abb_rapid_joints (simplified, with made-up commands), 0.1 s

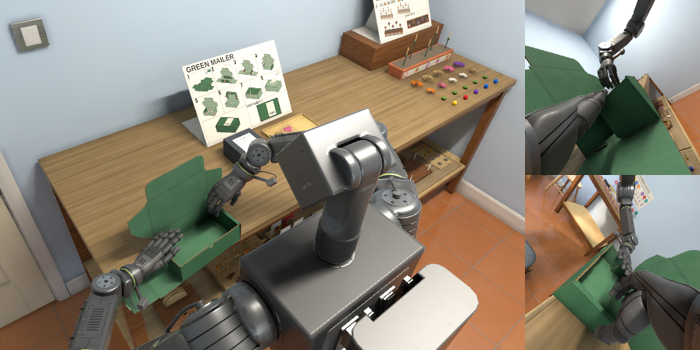R joints 79 47 -95 99 107 -43 -60, 504 -94 887, 22 7 -97, -11 99 5, 51, tips 13 8 104, 18 71 105, 3 73 105, -10 71 102, -23 73 92. L joints 27 47 -52 88 136 -39 -88, 479 106 809, 12 -62 -78, -31 72 -62, 23, tips 40 -89 62, 22 -121 81, 4 -129 85, -15 -121 82, -34 -103 71. Torso joints 706. Base. Camera -186 364 1770, 56 -48 -67, -62 -79 5
T_ROB_R: MoveAbsJ [79.3,46.5,-95.2,98.9,106.7,-43.1,-60.3], v10, fine, tool0;
T_ROB_R: g_MoveTo 51.0;
T_ROB_R: Set_thumb [12.8,8.4,104.3];
T_ROB_R: Set_index [17.7,71.1,105.4];
T_ROB_R: Set_middle [3.5,72.8,105.1];
T_ROB_R: Set_ring [-10.2,71.0,101.9];
T_ROB_R: Set_little [-23.0,73.2,91.9];
T_ROB_L: MoveAbsJ [27.5,46.6,-51.8,88.2,135.7,-39.3,-88.2], v10, fine, tool0;
T_ROB_L: g_MoveTo 23.2;
T_ROB_L: Set_thumb [40.0,-88.9,62.0];
T_ROB_L: Set_index [22.3,-120.8,81.0];
T_ROB_L: Set_middle [3.8,-128.6,85.2];
T_ROB_L: Set_ring [-15.1,-121.4,82.1];
T_ROB_L: Set_little [-34.2,-102.8,71.5];
Set_torso [706.1];
Set_base [0.0,0.0,0.0];

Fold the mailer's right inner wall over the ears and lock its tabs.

T_ROB_R: MoveAbsJ [80.3,44.9,-93.8,95.5,112.7,-48.6,-60.9], v150, fine, tool0;
T_ROB_R: g_MoveTo 50.2;
T_ROB_R: Set_thumb [12.8,8.5,104.2];
T_ROB_R: Set_index [17.7,70.5,105.5];
T_ROB_R: Set_middle [3.5,70.4,105.1];
T_ROB_R: Set_ring [-10.2,70.7,102.2];
T_ROB_L: MoveAbsJ [27.1,45.3,-52.0,86.0,135.9,-40.1,-88.8], v100, fine, tool0;
T_ROB_L: g_MoveTo 24.3;
T_ROB_L: Set_thumb [42.5,-87.4,64.0];
T_ROB_L: Set_index [22.3,-120.9,80.9];
T_ROB_L: Set_middle [3.8,-129.0,84.8];
T_ROB_L: Set_ring [-15.2,-121.4,82.0];
T_ROB_L: Set_little [-36.8,-95.4,78.9];
Set_base [-0.1,0.1,0.0];
